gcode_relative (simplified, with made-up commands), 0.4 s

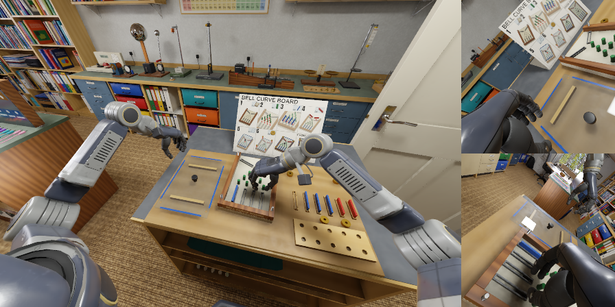R 491 -16 97, 0 4 -100, 5 100 4, 20, tips 15 30 124, 24 64 125, 6 65 125, -10 40 66, -22 40 59. L 551 333 151, 0 0 -100, -91 42 0, 39, tips 15 -20 124, 21 -74 125, 4 -74 125, -12 -74 122, -28 -76 109. Base. Camera 117 19 563, 74 16 -65, 21 -98 0

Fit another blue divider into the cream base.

T1 G91 G1 X15.4 Y-91.7 Z-6.2 A0.0 B0.0 C1.1 S20.1
T2 G91 G1 X0.0 Y-0.3 Z0.1 A0.0 B0.0 C0.0 S39.5
